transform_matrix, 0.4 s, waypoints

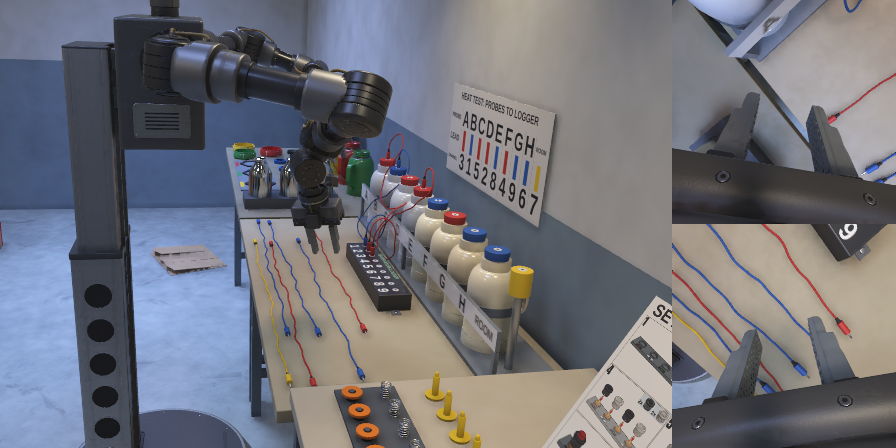R 407 -173 930, 26 14 -96, 87 -47 17, 42. L 578 526 993, 30 -4 -95, -77 -59 -22, 43. Base. Camera 118 -1598 1460, 20 93 -31, 98 -20 5
right matrix: 0.427 0.865 0.262 0.407 0.871 -0.471 0.137 -0.173 0.242 0.170 -0.955 0.930; gripper: 0.042
left matrix: 0.556 -0.774 0.302 0.578 -0.805 -0.593 -0.036 0.526 0.207 -0.223 -0.953 0.993; gripper: 0.043
base: 0.000 0.000 0.000

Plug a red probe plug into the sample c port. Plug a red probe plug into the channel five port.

right matrix: 0.297 0.949 0.108 0.429 0.947 -0.279 -0.161 -0.231 -0.122 0.150 -0.981 0.894
left matrix: 0.378 -0.918 0.123 0.531 -0.907 -0.341 0.246 0.521 -0.184 -0.205 -0.961 0.920
